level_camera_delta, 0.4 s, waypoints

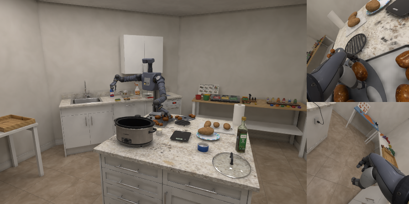R -586 427 2632, 0 100 1, -50 0 -87, 22, tips 15 21 124, 15 73 126, 7 43 74, -10 40 66, -21 39 59. L 143 666 2018, 6 100 1, -99 6 15, 75, tips 15 -2 125, 25 -90 126, 6 -94 126, -10 -43 56, -22 -42 51. Base. Camera 715, 0 22 97, 100 0 0

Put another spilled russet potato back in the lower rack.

R500500500500500500501t500500500i500500500m500500500r500500500l500500499 L500485500500500500504t500502500i499497500m500499500r500502507l501502506 B500500500
